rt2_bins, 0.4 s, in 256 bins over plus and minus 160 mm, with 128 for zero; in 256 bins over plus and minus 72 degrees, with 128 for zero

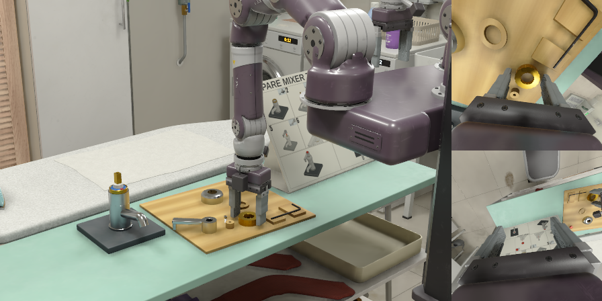R 309 -230 1220, 0 0 -100, 0 100 0, 94. L 366 150 887, 0 0 -100, -95 -32 0, 62. Base. Camera -834 1079 1621, 76 -55 -35, -58 -81 0

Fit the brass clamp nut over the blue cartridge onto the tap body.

0 128 128 128 128 128 128 0 128 128 128 129 128 128 152 128 128 128
